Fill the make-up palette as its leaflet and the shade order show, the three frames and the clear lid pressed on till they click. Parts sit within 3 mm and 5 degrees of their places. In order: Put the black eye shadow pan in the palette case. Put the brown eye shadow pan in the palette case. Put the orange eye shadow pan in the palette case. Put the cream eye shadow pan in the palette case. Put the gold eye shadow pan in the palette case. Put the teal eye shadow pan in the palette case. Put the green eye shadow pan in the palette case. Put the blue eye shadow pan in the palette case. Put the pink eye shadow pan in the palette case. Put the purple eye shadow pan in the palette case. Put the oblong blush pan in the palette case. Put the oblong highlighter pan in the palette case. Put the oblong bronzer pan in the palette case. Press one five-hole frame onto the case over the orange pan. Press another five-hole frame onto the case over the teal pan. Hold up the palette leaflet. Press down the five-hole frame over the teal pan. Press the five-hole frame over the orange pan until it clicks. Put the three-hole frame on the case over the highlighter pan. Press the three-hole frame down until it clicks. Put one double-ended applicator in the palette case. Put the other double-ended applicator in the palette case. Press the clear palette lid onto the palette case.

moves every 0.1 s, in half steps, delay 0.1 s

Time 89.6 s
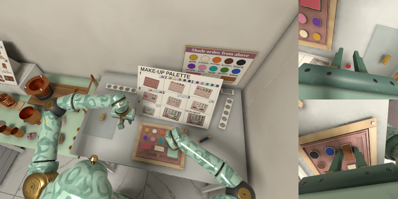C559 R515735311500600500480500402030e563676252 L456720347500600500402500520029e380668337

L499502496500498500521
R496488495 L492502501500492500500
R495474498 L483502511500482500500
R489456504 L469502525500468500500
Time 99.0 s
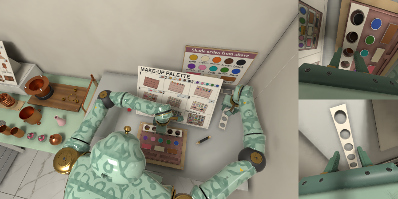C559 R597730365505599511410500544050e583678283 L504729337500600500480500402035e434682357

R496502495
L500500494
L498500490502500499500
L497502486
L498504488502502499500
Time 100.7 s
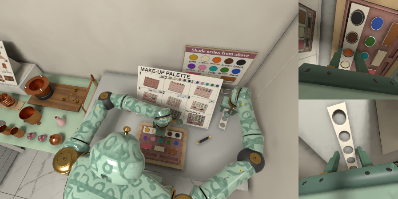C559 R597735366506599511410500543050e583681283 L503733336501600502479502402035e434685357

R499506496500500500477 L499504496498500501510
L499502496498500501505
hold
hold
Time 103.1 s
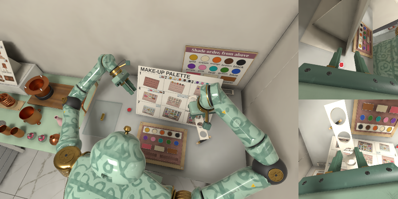C559 R536685335499599513402502478035e580654274 L467706388561560449478451416036e385696361

R390558475498446501500
R399572476499444503500
R410582477499442503500 L500502494
R423594478499440503500
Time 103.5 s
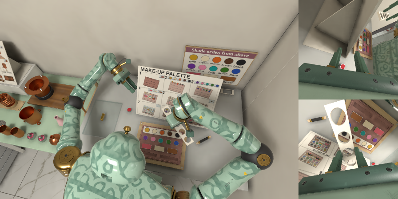C559 R514698331494599510419501441035e576660286 L468706389562559448478450416036e385695361

R436602479499440503500
R452602480499440503500
R468592482501444502500
R479574484501450502500
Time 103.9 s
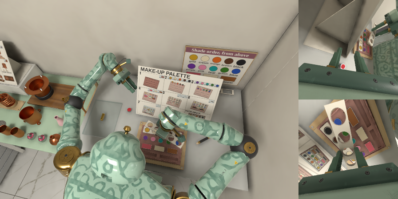C559 R502719327490599506453500412035e573671294 L468706389562559448478450416036e385695361

R488550490501460502500
R493530494500472500500
R496518495500482500500
hold
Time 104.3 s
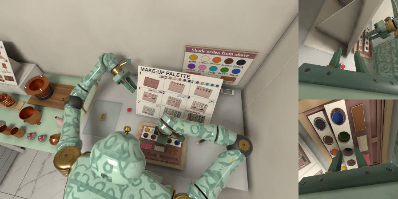C559 R501729326489599503476501403035e573674295 L468706389562559448478450416036e385695361

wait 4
L500502494
hold
L500500494
hold
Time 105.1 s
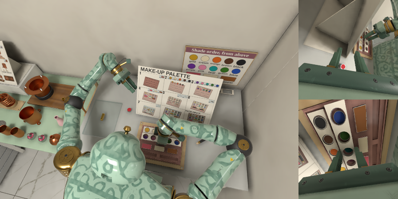C559 R500729326489599503480501402035e573675295 L468706389562559448478450416036e386695361

hold
R496506495500498500500
R493508494502498499500
R494510496
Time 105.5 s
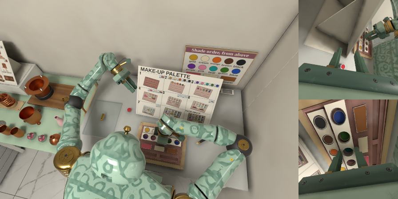C559 R500730325489599503481501402035e573675295 L468706389562559448478450416036e386695361

R497512497
R499510496
R499508496
hold
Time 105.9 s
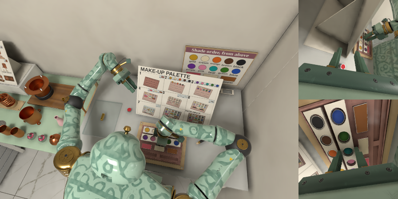C559 R500732325489599504481501402035e573676295 L468706389562559448478450416036e386695361

R497502497499500498510
R497502499499500498504
hold
R498496501
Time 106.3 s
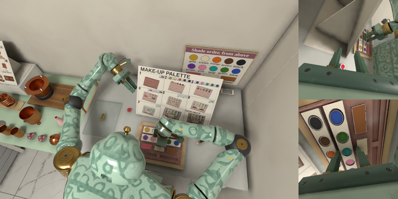C559 R500732325490599503481501402038e572676296 L468706389562559448478450416036e386695361

R497494499
R497492499
hold
hold
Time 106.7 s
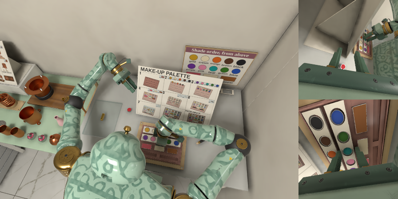C559 R500732325490599502481500402038e572676296 L468706389562559448478450416036e386695361

R498498501503498501481
hold
R497498499502500499500
hold
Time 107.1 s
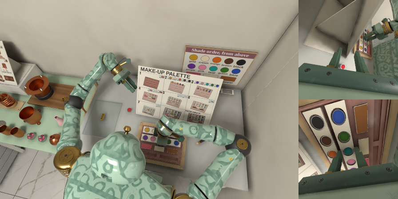C559 R500732325489599503481500402035e573676296 L468706389562559448478450416036e386695361

hold
R499508496
R499516496
R499520496
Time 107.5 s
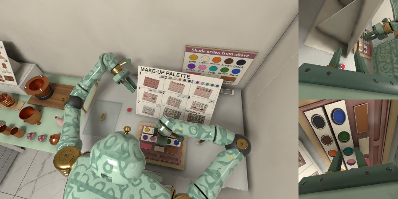C559 R500732325489599503481501402035e573676296 L468706389562559448478450416036e386695361

R499524496
R497522497
R497518497
R499506496
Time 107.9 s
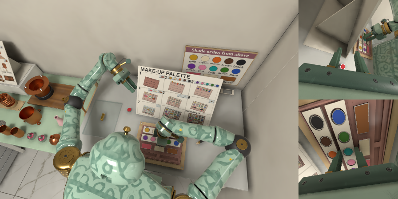C559 R500733325489599504481502402035e573677295 L468706389562559448478450416036e386695361

R499494496 L500502494
R497480497
R496464495
R496452495
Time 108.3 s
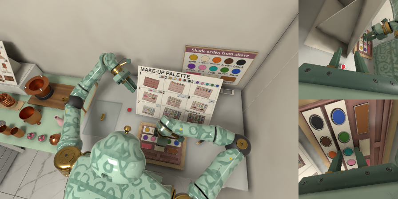C559 R500732325489599503481501402035e573676296 L468706389562559448478450416036e386695361

R497448497
R497454497
R497468497
R497484497
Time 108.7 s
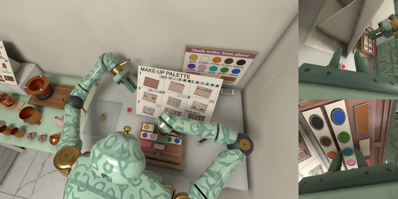C559 R500721325490599503481501402035e572669294 L468706389562559448478450416036e386695361

hold
hold
R498498494 L506510476500498500500
L513518461
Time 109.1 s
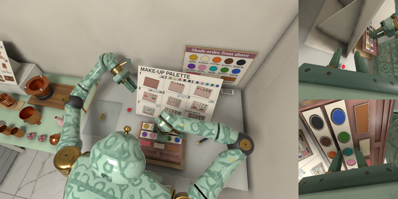C559 R500720325490599503481501402035e572669294 L468706389562559449478450416036e385696361

L528532455
L539540457
L536534465
L522524474
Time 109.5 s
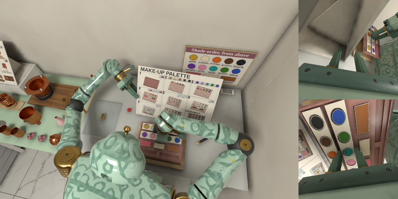C559 R500720325490599503481501402035e572669294 L475713381562559449479450416036e386703360

L509512484
R497498497
hold
L499500496500500500464
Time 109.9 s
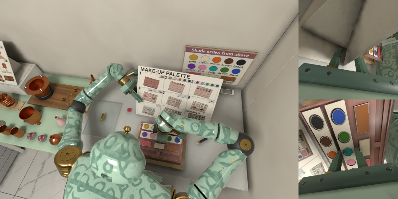C559 R500720325490599503481501402035e572669294 L477715379563559449479450416036e386705359

hold
L500500494
hold
R498498494
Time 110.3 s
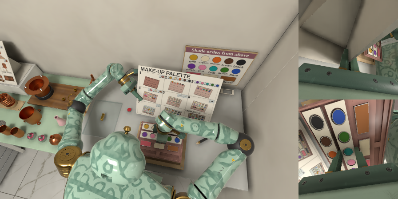C559 R500720325490599503481501402035e572669294 L477715379562559448478450416003e386704359

R505498485498500494500 L500494494
R512498474495500487500 L500484494
R511496472495500487500 L498466494
R508496476496500489500 L498450494
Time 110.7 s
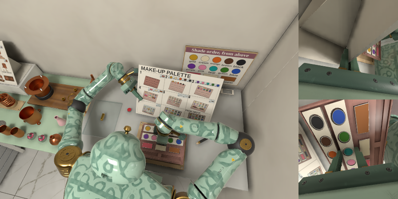C559 R502720322497600501481500402035e571666294 L477712379561560449479450416003e387702360

R504498483497500493500 L500434494
L497424493
L484422487500498494500
L472426478500494494500
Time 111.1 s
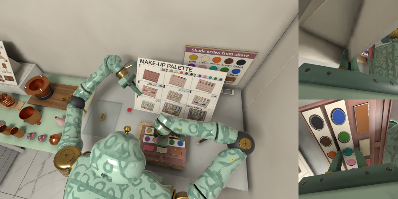C559 R503720320500600500481500402035e571665294 L476698379561561449480450416003e388696361

L465428475e501480502
L463428476499496496500
L465432475499496496500
L462430474500496494500
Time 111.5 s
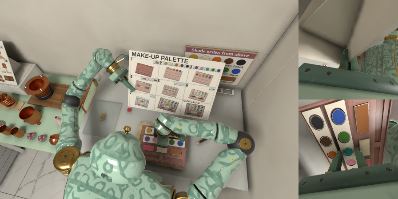C559 R503720320500600500481500402035e571665294 L469683375563561452484450415003e384690361

L462430474500496494500
L462430474499496496500
L465432475499496496500
L463430476500496494500
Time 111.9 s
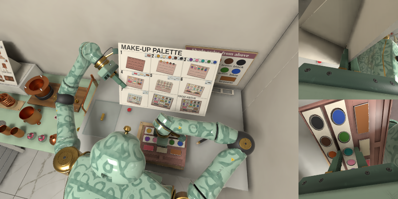C559 R503720320500600500481500402035e571665294 L459666370565561454487450415003e378681359

L462432474500496494500
L462430474500494496500
L465432475
L465434475500496496500
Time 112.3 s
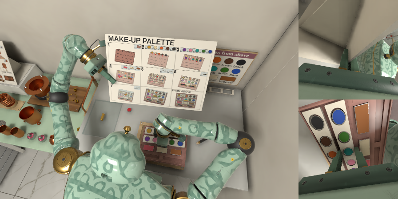C559 R503720320500600500481500402035e571665294 L451651365567561457490450414003e375673357

L464434473500496494500
L462430474500494494500
L462430474
L465434475500496496500
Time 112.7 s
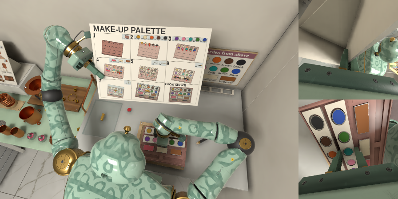C559 R503720320500600500481500402035e571665294 L444638361568561459493450414003e373666354

L467436474500496496500
L467438474500496494500
L472446477500496494500
L475452480
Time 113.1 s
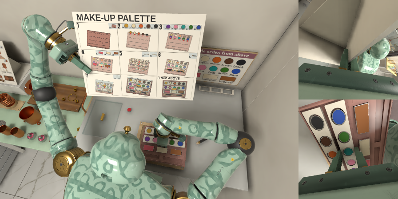C559 R503720320500600500481500402035e571665294 L436623357570560461495450414003e372653349

L481464484500498496500
L485472484
L491480486502498495500
L494486489
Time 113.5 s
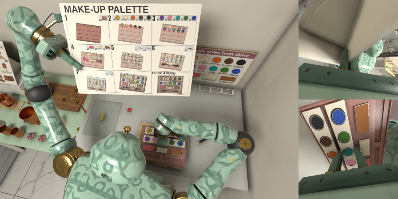C559 R503720320500600500481500402035e571665294 L432616355570560462497450413003e372648345

L497494493
hold
hold
R493498515 L502500493500500494500
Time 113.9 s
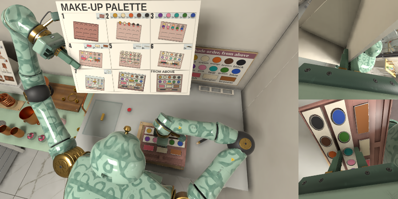C559 R503720320500600500481500402035e571665294 L432615355570560463497450413003e371647345

R491500538
R487506567500502500500
R484508594 L500502494
R481510608
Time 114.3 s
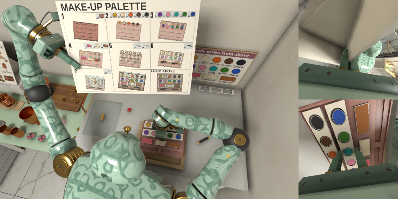C559 R501722335500600499480499402035e565665300 L432615354571560463496450413003e371648345

R481514608503502501500
R485522591 L500500494
R490526568
R492526540502502499500
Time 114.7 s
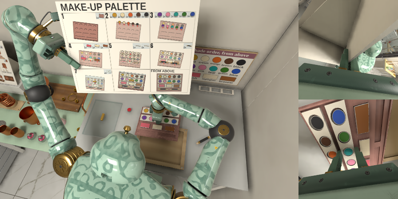C559 R498726354500600499479499402035e557667306 L432615355571560463496450413003e371648345

R495524515
R496514501
hold
hold
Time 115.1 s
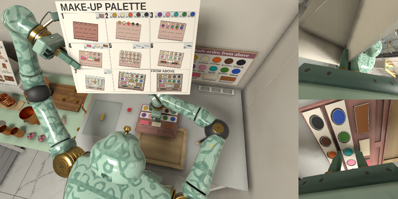C559 R498730359500600500478500402035e553670309 L432615354571560463496450413003e371648345

L500500494500500494500
hold
hold
R498492494501500502500
